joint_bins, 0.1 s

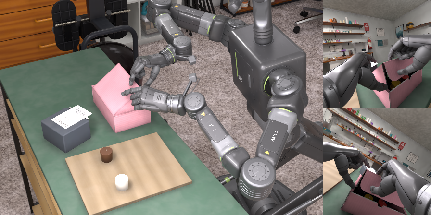R joints 112 41 -97 137 16 -75 102, 500 -34 130, 61 32 -73, 73 13 67, 24, tips 16 19 124, 15 73 126, 6 43 74, -10 40 66, -21 39 59. L joints 74 48 -64 131 15 -46 93, 516 27 111, 42 -68 -60, -79 6 -61, 54, tips 19 -2 126, 15 -99 125, 6 -43 74, -10 -40 66, -22 -39 60. Torso joints 169. Base. Camera 776 1286 988, -22 -79 -58, -96 27 0

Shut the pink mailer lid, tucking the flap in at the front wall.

124 131 126 127 120 135 128 62 128 128 128 128 128 128 128 128 128 128 128 128 128 128 128 128 128 128 127 127 130 128 190 128 129 128 128 128 128 128 128 128 128 128 128 128 128 128 128 128 128 128
